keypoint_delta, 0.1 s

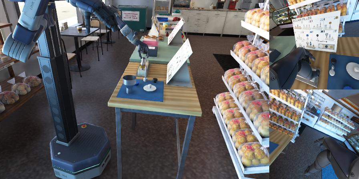R -122 137 722, 23 96 14, 95 -19 -26, 96, tips 15 -12 123, 21 106 124, 4 106 125, -13 107 122, -28 104 102. L 85 464 1371, 16 93 -34, -90 0 -43, 24, tips 15 -20 124, 15 -73 126, 6 -44 74, -10 -40 66, -22 -39 60. Base. Camera 1460, 1 48 88, 100 -2 0

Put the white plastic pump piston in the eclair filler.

R500500500500500500500501499t500500500 L494512493515487473521487482t500501500i500503500m500500500r500500499l500500500 B500500500
